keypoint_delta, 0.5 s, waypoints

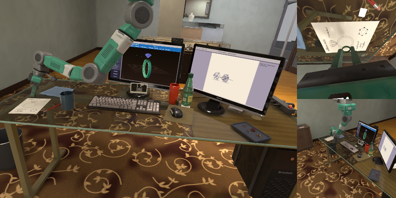R -649 452 1029, -35 93 -11, 30 0 -95, 26. Base. Camera 528, 3 40 92, 100 -7 0

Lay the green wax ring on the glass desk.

R489528495502501496499501505 B500500500
